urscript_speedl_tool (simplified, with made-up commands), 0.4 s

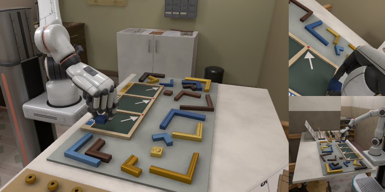R -143 396 692, 1 100 -1, 95 -2 -31, 15, tips 21 41 177, 22 92 178, 10 63 90, -14 59 81, -31 59 73. Base. Camera 472, 0 42 91, 100 0 0

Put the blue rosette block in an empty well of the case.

speedl(in_tool([0.040, -0.051, 0.025, 0.00, 0.00, 0.00]), a=5)
rq_move(255)
set_thumb([0.000, 0.000, 0.000])
set_index([0.000, 0.000, 0.000])
set_middle([0.000, 0.003, -0.001])
set_ring([-0.002, 0.005, -0.004])
set_little([0.000, 0.000, 0.000])
set_base([0.000, 0.000, 0.000])
